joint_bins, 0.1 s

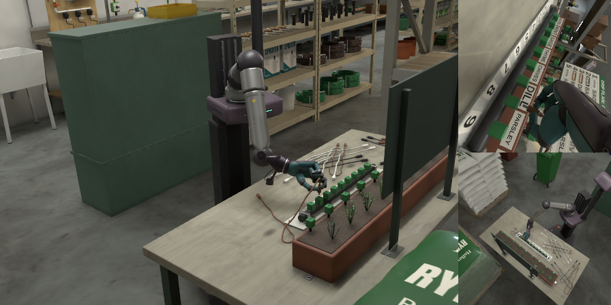R joints 19 69 2 80 -75 -61 -46, 720 -27 92, 93 8 -36, -9 100 0, 0, tips 19 36 106, 19 57 108, 6 45 62, -10 43 56, -22 42 51. Torso joints 739. Base. Camera 1933 -892 845, -85 37 -38, 42 91 -6

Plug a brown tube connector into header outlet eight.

129 130 129 128 130 126 122 0 128 128 128 128 128 128 128 128 128 128 128 128 128 128 128 128 128 128 128
